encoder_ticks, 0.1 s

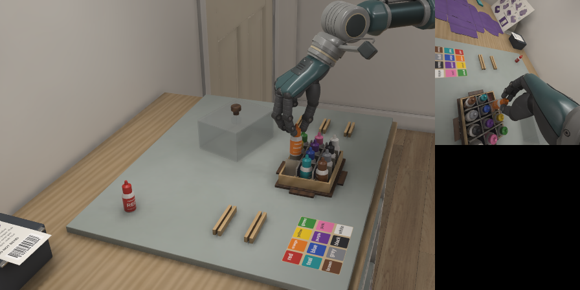R joints 73 77 -73 123 88 -54 -1, 456 -195 129, 0 2 -100, 70 71 2, 11, tips 15 33 124, 24 59 126, 6 60 125, -10 42 60, -22 41 54. Torso joints 634. Base. Camera 222 691 596, 37 -79 -48, -92 -40 -5
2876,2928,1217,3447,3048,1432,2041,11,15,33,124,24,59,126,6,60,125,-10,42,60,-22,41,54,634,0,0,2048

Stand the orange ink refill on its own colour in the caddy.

2877,2925,1217,3445,3048,1430,2039,0,15,38,123,23,55,125,6,58,124,-10,42,59,-21,41,55,634,0,0,2048
